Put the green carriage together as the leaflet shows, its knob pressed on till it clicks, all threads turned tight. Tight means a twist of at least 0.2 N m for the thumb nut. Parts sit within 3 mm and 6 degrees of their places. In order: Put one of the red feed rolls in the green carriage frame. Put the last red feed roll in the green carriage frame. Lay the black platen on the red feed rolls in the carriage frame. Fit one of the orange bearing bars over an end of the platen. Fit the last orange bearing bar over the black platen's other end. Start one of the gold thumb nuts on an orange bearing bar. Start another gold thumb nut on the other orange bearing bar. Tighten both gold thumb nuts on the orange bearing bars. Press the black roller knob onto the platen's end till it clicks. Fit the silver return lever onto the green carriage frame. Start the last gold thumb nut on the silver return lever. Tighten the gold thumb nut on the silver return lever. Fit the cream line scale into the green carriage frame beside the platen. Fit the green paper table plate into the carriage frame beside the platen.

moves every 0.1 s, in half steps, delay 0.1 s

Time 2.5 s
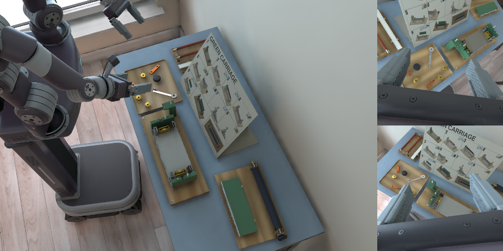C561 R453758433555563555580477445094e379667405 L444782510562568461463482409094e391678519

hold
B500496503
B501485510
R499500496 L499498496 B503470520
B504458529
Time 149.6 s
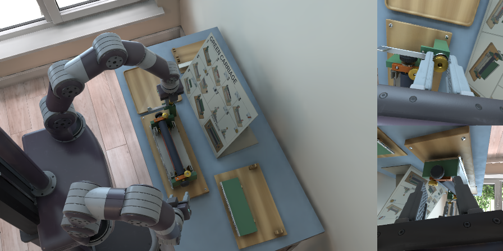C561 R484834361512569572404525491046e466727321 L475837462498600510597499526024e435727439

L500498498500602498500
L500498498500520500500
L500498498500430500510
L500496498500390500507
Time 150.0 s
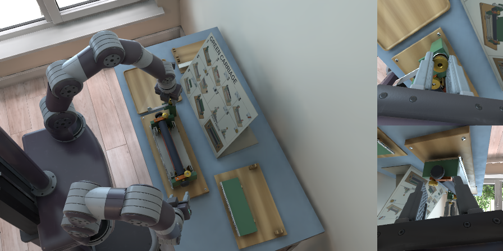C561 R484834361512569572404525491046e466727321 L475837462504599510595500469024e433725439

L498498498500382500500
L498498500502382500500
L496498501502382500500
L496498499500382500500
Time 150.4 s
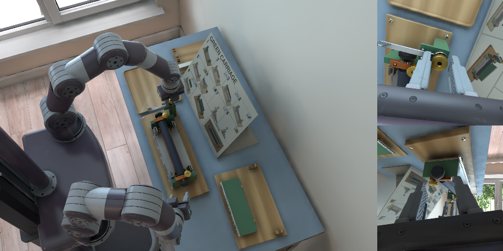C561 R484834361512569572404525491046e465727321 L475836461496600509585499552031e435727439

L498500498500382500500
L498500500500382502500
L498498500500384502500
L498498498500384500500
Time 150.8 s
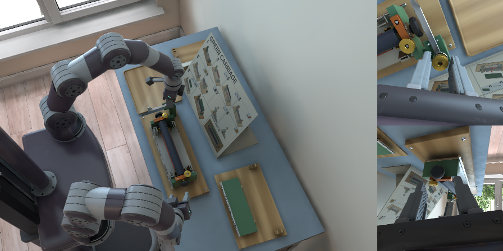C561 R484834361512569572404525491046e465727321 L475836461490600501512500599031e437730442

L498498498500384500500
L498498498500384500500
L500500498502382500500
L500500498502382500500
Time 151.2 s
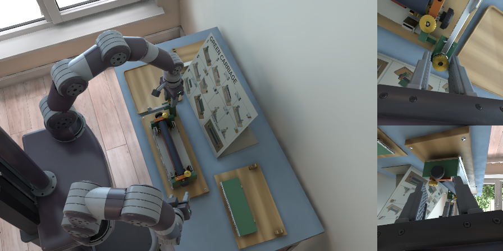C561 R484834361512569572404525491046e465727321 L475836461493599492430501572031e436730444

L498498500500384500500
L498498500500384500500
L500498500500384500500
L500498498500382500500
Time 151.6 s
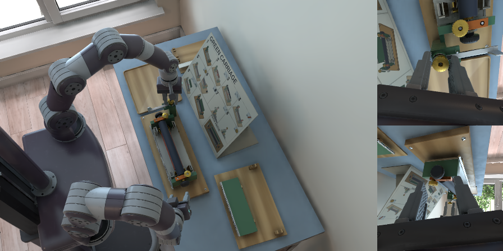C561 R484834361512569572404525491046e465727321 L475837461502599490400501491031e433728445

L498498500500382500500
L498498500500384500500
L498498500500384502500
L500498500502382502500
